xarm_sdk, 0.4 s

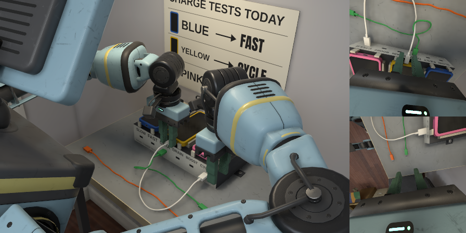R 477 -229 983, 0 0 -100, 100 2 0, 33. L 543 -20 935, 1 0 -100, 2 100 0, 21. Base. Camera -10 -540 1476, 63 57 -52, 67 -74 0
right.set_servo_cartesian([477.0, -229.4, 982.6, -180.0, 0.3, 90.9])
right.set_gripper_position(253)
left.set_servo_cartesian([543.1, -19.8, 934.9, -179.9, 0.4, 179.1])
left.set_gripper_position(164)
base.move(0.0, 0.0, 0.0)

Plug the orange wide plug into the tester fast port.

right.set_servo_cartesian([476.9, -229.4, 982.6, -180.0, 0.3, 90.9])
left.set_servo_cartesian([531.2, -8.4, 962.2, -180.1, 0.2, 184.0])
left.set_gripper_position(203)
base.move(0.1, 0.0, 0.0)
